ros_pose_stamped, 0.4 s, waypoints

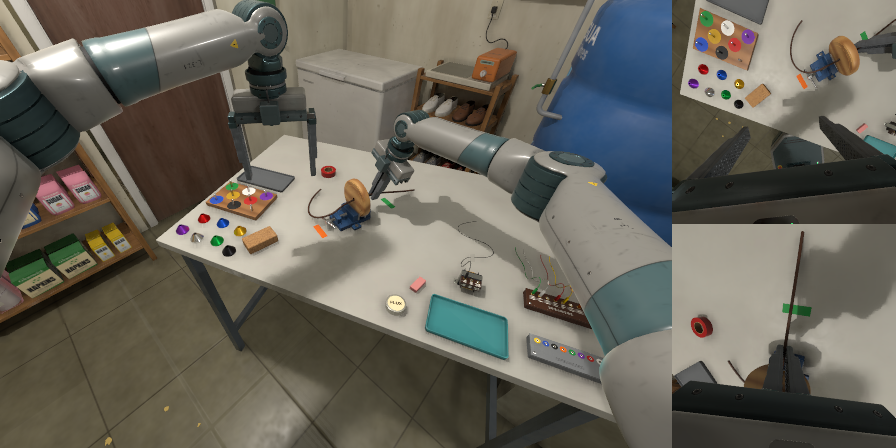R 834 -219 67, 22 23 -95, -89 -35 -29, 5. L 680 44 272, 0 0 -100, 0 -100 0, 128. Camera 140 -11 611, 72 -9 -69, -12 -99 0
right_pose: {position: {x: 0.8335, y: -0.2188, z: 0.0670}, orientation: {x: -0.822, y: 0.546, z: -0.029, w: 0.158}}
right_gripper: {position: 0.0051}
left_pose: {position: {x: 0.6799, y: 0.0436, z: 0.2721}, orientation: {x: -1.000, y: 0.000, z: 0.001, w: 0.001}}
left_gripper: {position: 0.1280}

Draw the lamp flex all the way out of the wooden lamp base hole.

right_pose: {position: {x: 0.8535, y: -0.3039, z: 0.0863}, orientation: {x: -0.790, y: 0.594, z: -0.080, w: 0.131}}
right_gripper: {position: 0.0000}
